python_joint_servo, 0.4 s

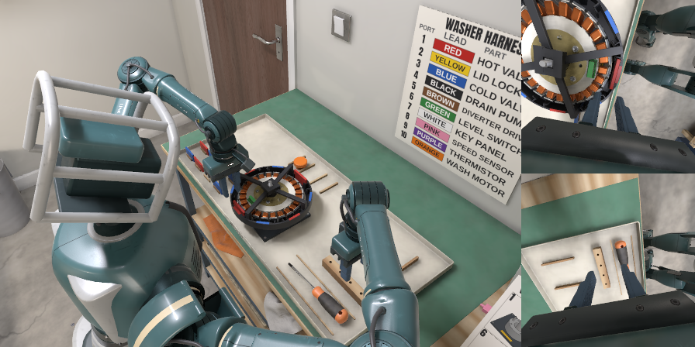R joints 128 53 -116 112 -67 86 -37, 407 -233 156, 0 1 -100, -100 -1 0, 46. L joints 123 47 -110 130 -69 81 -13, 328 158 126, 0 0 -100, -100 0 0, 26. Torso joints 334. Base. Camera 19 -561 878, 36 65 -67, 83 -55 -7
right.servo_j([2.234, 0.921, -2.032, 1.959, -1.174, 1.507, -0.650])
right.gripper.move(0.046)
left.servo_j([2.152, 0.828, -1.911, 2.262, -1.207, 1.409, -0.235])
left.gripper.move(0.026)
torso.move(0.334)
base.move(0.000, 0.000, 0.000)

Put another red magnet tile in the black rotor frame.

right.servo_j([2.232, 0.921, -2.033, 1.960, -1.176, 1.504, -0.649])
left.servo_j([2.215, 1.222, -1.995, 2.254, -1.290, 1.585, -0.586])
torso.move(0.335)
